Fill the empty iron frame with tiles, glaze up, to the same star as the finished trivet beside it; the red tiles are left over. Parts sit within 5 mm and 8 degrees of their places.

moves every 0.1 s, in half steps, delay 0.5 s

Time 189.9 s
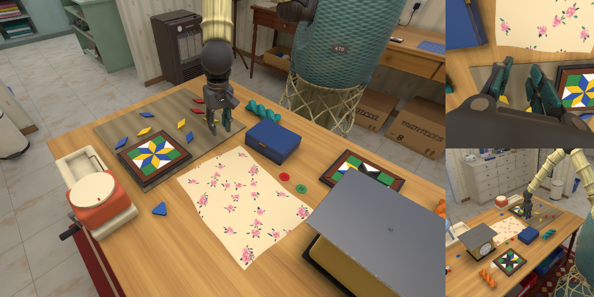C546 R488620397500600499408499461037e498465468

R467524511
R483514507500502500500
R493506503
R498502499
R501500498
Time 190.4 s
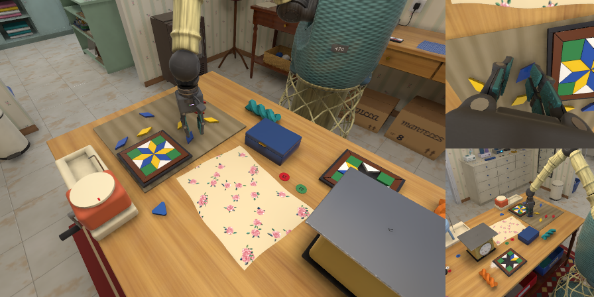C546 R466630404500600499405499468037e485474473

hold
R502500501
hold
hold
R501508498
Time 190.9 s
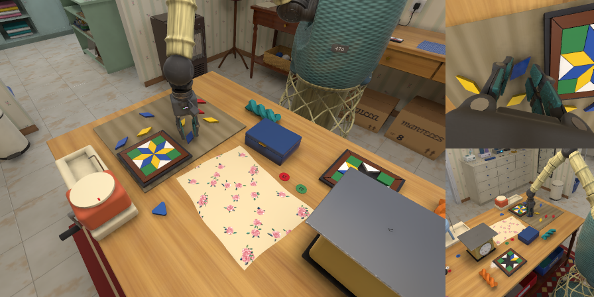C546 R462633405500600499405499470037e482477473

R502518501
R500520500
R500516500
R503508500
hold
hold
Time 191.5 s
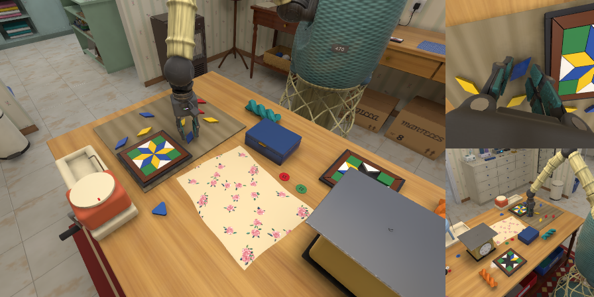C546 R462634405499600499405499470037e482477472

R500500500500500500485
hold
hold
hold
hold
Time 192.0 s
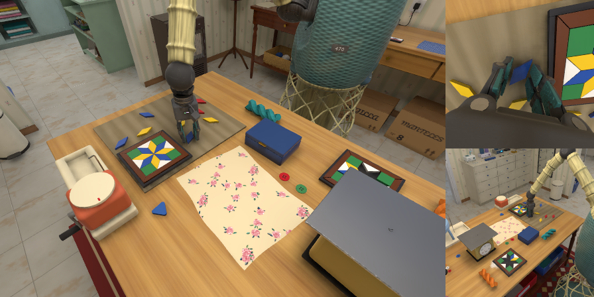C546 R462637405499600499405499470037e481479470

R502500501500500500494e486506512
Re473514527
Re465518534
Re464522536
Re464524536
Re464526536
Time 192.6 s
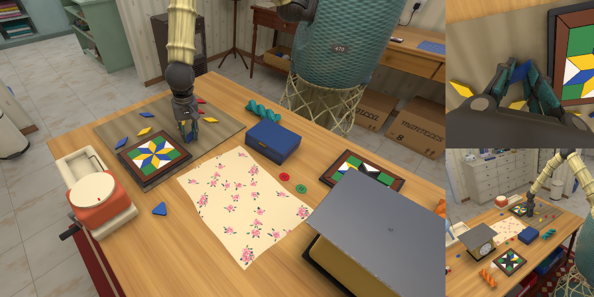C546 R462637405500600499405499470027e481480470

Re463528537
Re462532539
Re462534539
Re462538539
R501496498e469534537
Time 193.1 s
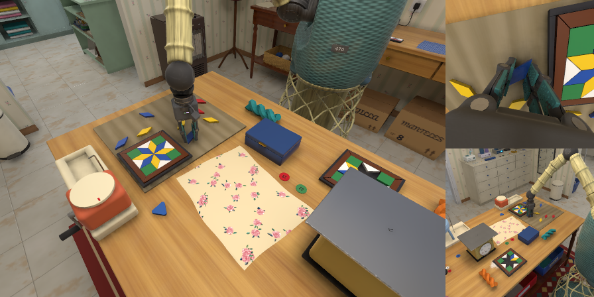C546 R462637406500600500405499470027e473484479

R501486498e484514525
R506474499e498494516
R521466495e510480507
R539462491502502501500e517474497
R556452484502504501500
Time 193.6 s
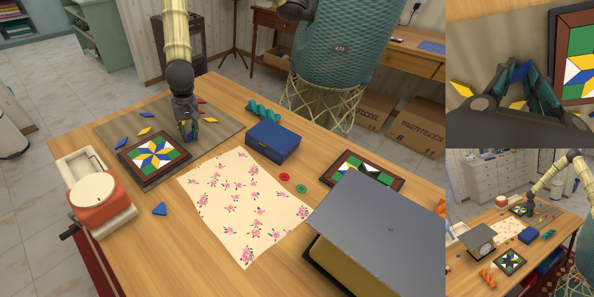C546 R462637406499600500405499470027e462493489

R575448478500504500500
R589454476500506500500e540458472
R596464476500506500500e541462463
R598478474501506498500e543468454
R596486473501506498500e545472448
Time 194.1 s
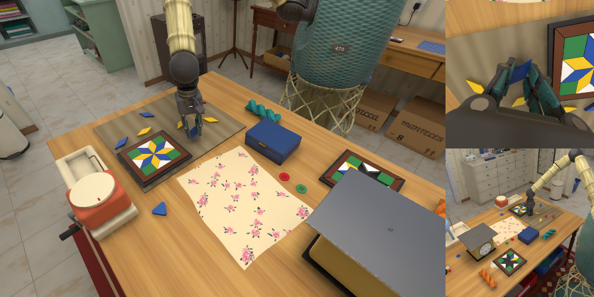C546 R468629404499600500404499471027e462492493

R598492474501508498500e547476445
R598494474498508499500e548478444
R598498474498506499500e551480443
R596498473498506499500e555482444
R597498471500506500500e558486443
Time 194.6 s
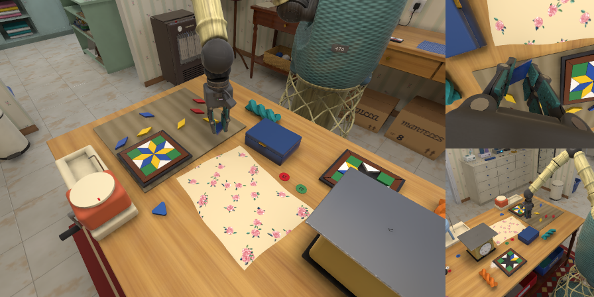C546 R493620397499600500403499476027e474480484

R598498474501506498500
R598500474500506497500
R596500473498506499500
R598500474500506500500e565492448
R598498474500506500500e560496452
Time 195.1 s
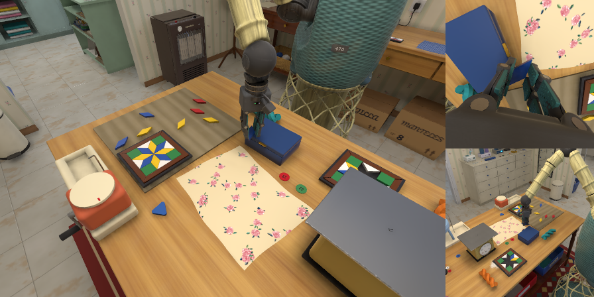C546 R520619389499600499401499483027e489473468

R596500473498508499500
R594500472498508499500
R596500473501506498500
R598504474501506498500e563506457
R595508475498506499500e566510459
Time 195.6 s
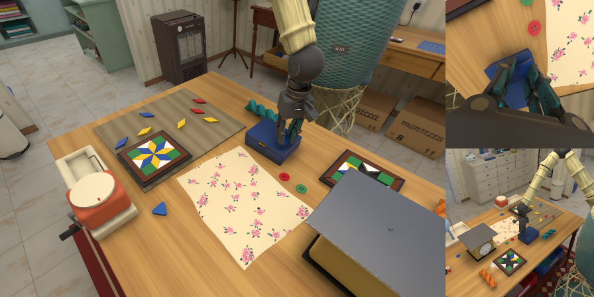C546 R547619382499600500401499489027e508470452

R595512475498506499500e571512460
R598518474498506499500e574518455
R593528474500506500500e576524453
R586542476500506500500e565536451
R574546479498506499500e551542453
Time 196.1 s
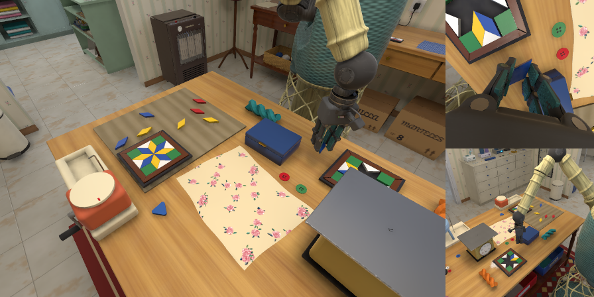C546 R574619374499600500400499495027e527469439

R556540484e542532466
R538528488498502499500e534524477
R524518495
R511508498
R503504500
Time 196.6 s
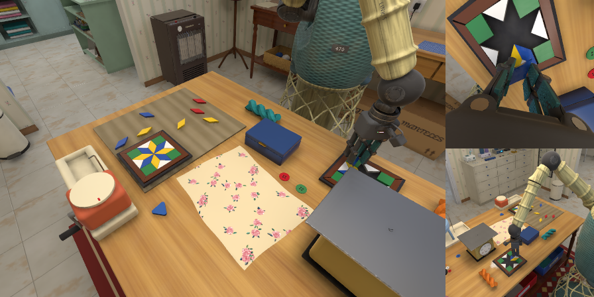C546 R600628368499600500400499501027e548476426

hold
hold
hold
hold
hold
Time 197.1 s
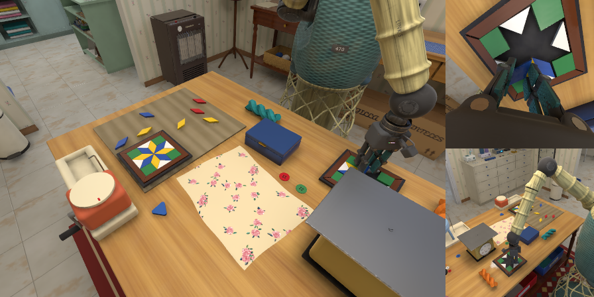C546 R608633365499600499400499503027e556482420

hold
R499500502
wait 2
R500500500500502500500
R500502500
R500504500
R500504500
R500506500
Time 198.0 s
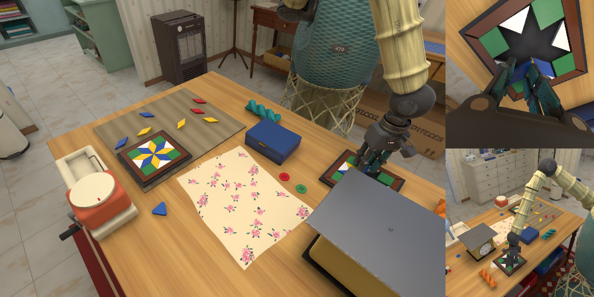C546 R607634365499600499400499503027e556482420

R500508500
R500506500
R502504501
R500504503
R499502502500500500500
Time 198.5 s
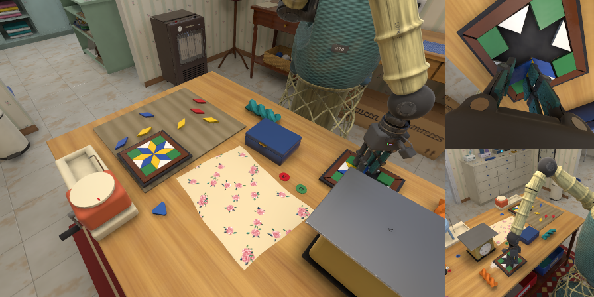C546 R607634365499600499400499503027e556482419

hold
R499500502500500500500
hold
R499500502500500500510
R499500502500500500507
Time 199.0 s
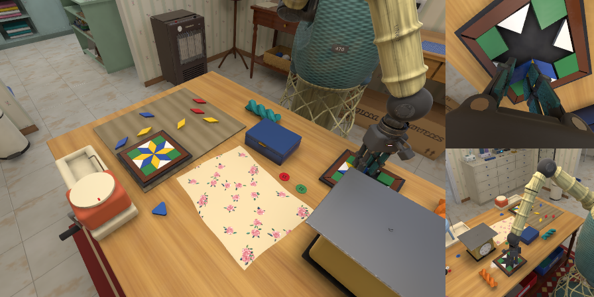C546 R607636365500600499400500504027e557483419

hold
hold
R500498500
R500488500
R499476502502500501503
R486468505
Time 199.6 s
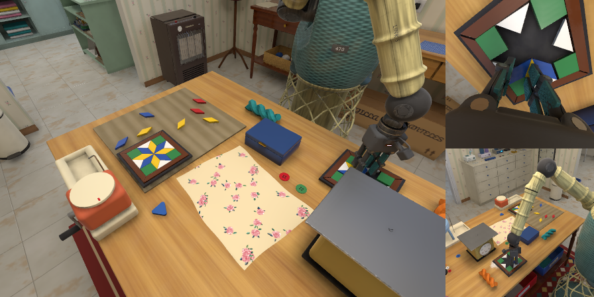C546 R607636365500600499400500504036e556483419

R470464511
R446458520500498500500e445468535
R427458529e430466543
R415460532500498500500e425466549
R410466536500498500500
